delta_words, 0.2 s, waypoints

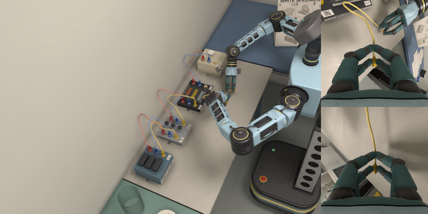R 202 1567 1368, -12 78 -61, 8 62 78, 0, tips 19 -3 130, 19 6 131, -19 11 130, -19 -10 130. L 142 1467 1214, 29 74 61, 68 -60 41, 0, tips 18 3 132, 19 -7 132, -19 -11 130, -19 10 130. Base. Camera 1615, -10 77 63, 99 13 0

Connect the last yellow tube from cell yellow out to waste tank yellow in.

R left 3 up 13 away 28 tipnear 7 cw 2 tipleft 18t500531476i500456459m500458466r500541466 L left 4 up 28 away 26 tipaway 19 ccw 5 tipleft 2 open 1t500467474i500545458m500541466r500460466 B500500500
